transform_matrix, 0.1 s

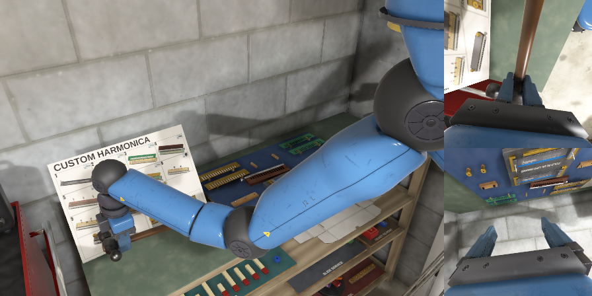R 482 -225 237, 83 0 -56, 0 100 0, 94. L 552 527 135, 14 3 -99, -99 -2 -15, 23. Base. Camera -107 604 757, 74 -43 -51, -53 -85 -5
right matrix: -0.556 -0.002 0.831 0.482 -0.001 1.000 0.003 -0.225 -0.831 0.001 -0.556 0.237; gripper: 0.094
left matrix: 0.024 -0.989 0.144 0.552 -0.999 -0.019 0.035 0.527 -0.031 -0.145 -0.989 0.135; gripper: 0.023
base: 0.000 0.000 0.000

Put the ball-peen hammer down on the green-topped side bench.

right matrix: -0.559 -0.002 0.829 0.486 0.000 1.000 0.003 -0.226 -0.829 0.001 -0.559 0.235
left matrix: 0.024 -0.990 0.141 0.556 -0.999 -0.019 0.034 0.526 -0.031 -0.142 -0.989 0.135; gripper: 0.000
base: 0.001 0.000 0.000
